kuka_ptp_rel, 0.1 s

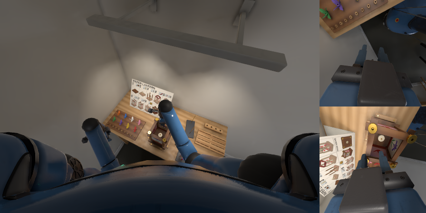R joints -30 7 112 0 -114 122, 421 -20 257, 6 4 -100, -100 4 -6, 36. L joints 32 -10 123 0 -112 -92, 318 362 217, 0 0 -100, -87 -50 -1, 36. Torso joints 838. Base. Camera 100 0 964, 54 0 -84, 0 -100 0

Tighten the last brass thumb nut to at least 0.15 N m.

R: PTP_REL {A1 3.22, A2 0.75, A3 -1.01, A4 0.09, A5 0.08, A6 -3.18}
L: PTP_REL {A1 -0.08, A2 0.00, A3 0.01, A4 -0.02, A5 -0.01, A6 0.07}
